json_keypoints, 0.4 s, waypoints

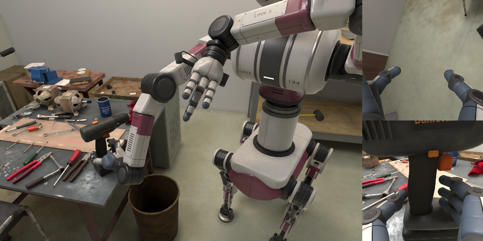R 645 -507 691, -19 -98 -11, -98 19 1, 54, tips 0 -37 145, 23 36 147, 0 35 147, -23 37 147. L 634 -63 1012, 75 2 -66, -55 -55 -64, 77, tips 0 48 145, 23 -102 129, 0 -46 146, -23 -102 129. Camera 1054 256 1319, -65 -54 -53, -62 79 -4
{"right": {"points": [667.4, -389.7, 705.0, 681.1, -513.8, 690.9, 608.3, -499.8, 691.8], "thumb": [0.0, -36.8, 144.8], "index": [23.0, 36.3, 146.8], "middle": [0.0, 35.0, 146.6], "ring": [-23.0, 36.7, 146.6]}, "left": {"points": [543.7, -65.0, 1091.0, 607.4, -88.9, 981.0, 660.0, -36.2, 1042.4], "thumb": [0.0, 47.9, 144.8], "index": [23.0, -102.5, 129.3], "middle": [0.0, -46.3, 146.4], "ring": [-23.0, -102.5, 129.3]}}

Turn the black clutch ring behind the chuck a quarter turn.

{"right": {"points": [672.0, -369.8, 708.9, 698.4, -496.2, 694.5, 600.2, -477.4, 695.7], "thumb": [0.0, -50.0, 144.8], "index": [23.0, 48.6, 146.8], "middle": [0.0, 48.0, 146.6], "ring": [-23.0, 47.8, 146.6]}, "left": {"points": [543.4, -65.0, 1092.0, 607.1, -89.0, 981.9, 659.9, -36.0, 1043.7], "thumb": [0.0, 48.4, 144.7], "index": [23.0, -102.4, 129.4], "middle": [0.0, -46.7, 146.4], "ring": [-23.0, -102.4, 129.4]}}
